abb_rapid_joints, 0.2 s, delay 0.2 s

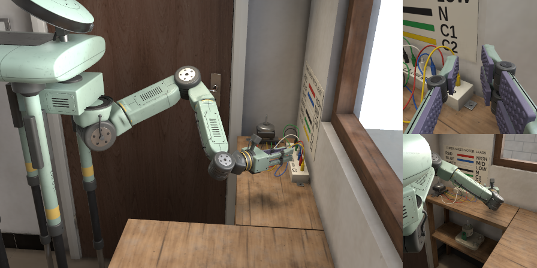R joints -41 112 113 115 -23 -101 60, 854 67 151, 79 62 -5, 62 -79 0, 26. Torso joints 589. Base. Camera 777 -1150 769, -15 89 -42, 99 17 1
MoveAbsJ [-40.5,112.5,112.7,115.2,-22.9,-101.5,59.6], vmax, fine, tool0;
g_MoveTo 25.8;
Set_torso [588.6];
Set_base [0.0,0.0,0.0];

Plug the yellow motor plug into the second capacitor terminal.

MoveAbsJ [-42.0,112.1,111.2,116.6,-21.5,-100.9,60.7], vmax, fine, tool0;
Set_torso [589.4];
Set_base [0.1,0.0,0.0];
